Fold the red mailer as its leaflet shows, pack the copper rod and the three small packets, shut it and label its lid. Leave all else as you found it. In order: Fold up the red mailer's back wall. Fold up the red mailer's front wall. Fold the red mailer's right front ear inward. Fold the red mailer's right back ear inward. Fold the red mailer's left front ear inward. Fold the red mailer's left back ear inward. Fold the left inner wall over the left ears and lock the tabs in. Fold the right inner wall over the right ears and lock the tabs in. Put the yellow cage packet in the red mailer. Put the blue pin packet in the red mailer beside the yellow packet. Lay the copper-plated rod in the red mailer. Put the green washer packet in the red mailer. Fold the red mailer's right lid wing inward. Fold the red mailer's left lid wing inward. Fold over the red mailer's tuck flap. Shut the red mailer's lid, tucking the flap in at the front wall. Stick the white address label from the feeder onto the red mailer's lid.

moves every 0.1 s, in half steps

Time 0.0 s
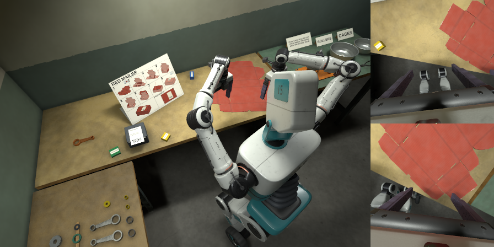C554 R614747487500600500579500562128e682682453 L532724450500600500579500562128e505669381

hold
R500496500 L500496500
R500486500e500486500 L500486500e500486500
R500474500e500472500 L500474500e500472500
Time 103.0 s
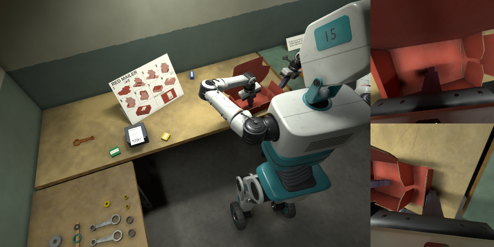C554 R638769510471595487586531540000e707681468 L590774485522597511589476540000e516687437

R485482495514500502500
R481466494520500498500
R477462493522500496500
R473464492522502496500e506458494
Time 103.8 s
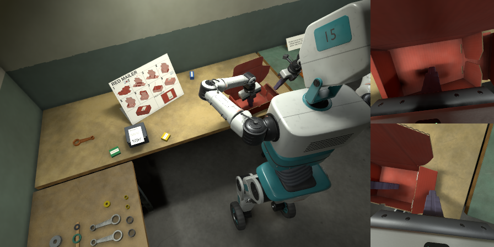C554 R629756505474595518588516545000e711668465 L590774485522597511589476540000e516687437

R461482484522504496500
R463486484520504498500
R466490487515502498500
R479498493509502499500
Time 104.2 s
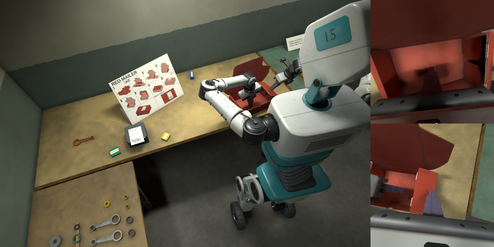C554 R621752502476591533589507544000e706664467 L590774485522597511589475540000e516687437

hold
hold
hold
R488498498507502498540
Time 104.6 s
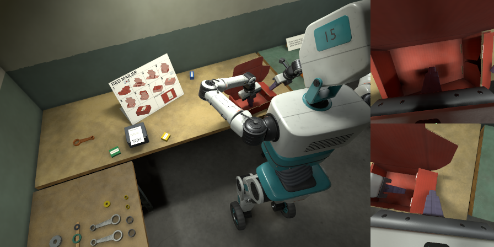C554 R620752501476591534590507544000e705664467 L590774485522597511589475540000e516687437

R479492493516504497540
R476494490521504500540
R476502490522502503540
R481522492515502505540e476514511
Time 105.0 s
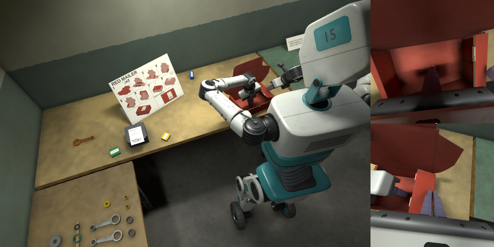C554 R616751499478585548591500542016e700664469 L590774486522597511589475540000e516687437

R485538493509500505540
R494546500504500501523
R505548506500500500500
R512542510500500500500
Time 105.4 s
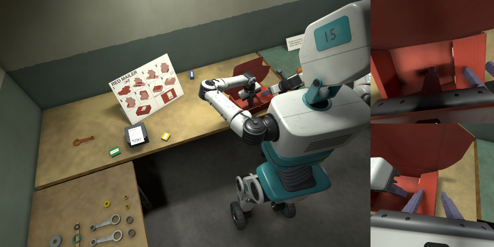C554 R614758498476582552591500542060e697669471 L590774486522597511589475540000e516687437

R516536509500500500485
R517536505
R512532502
R505526497
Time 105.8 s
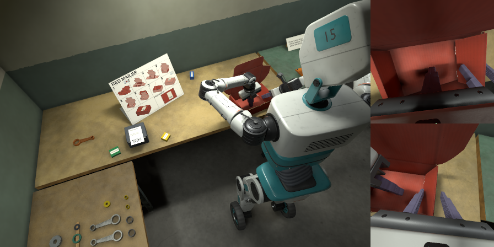C554 R616765498475582552591501542046e698674471 L591774486523597511588475539000e516687437

R504526495
R506530494
R506526495
R504518499
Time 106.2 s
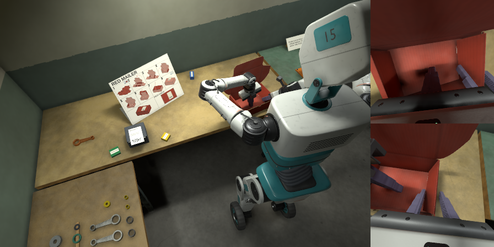C554 R617769497475581552591501542046e698678472 L591774486523597511588475539000e517687437

hold
hold
R503504505501500498460
R503504505501500498460
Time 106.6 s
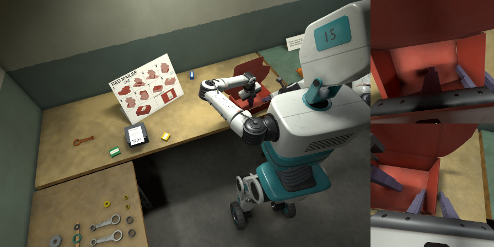C554 R617771496475581553591500542046e697678472 L591774486523597511588475539000e517687437

R503502505499500497460
hold
R506500508501502498465 L494530494
hold
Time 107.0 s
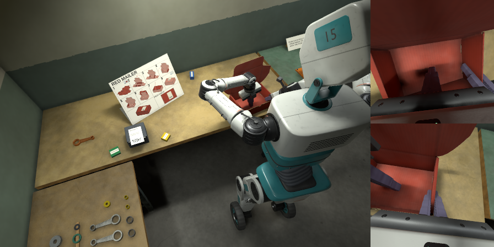C554 R618771497476582552591500542009e698678472 L591774486523597511589475539000e516687437

hold
hold
L499500504501498498500
R495498503 L500470515504498495500
L506434527509500492500
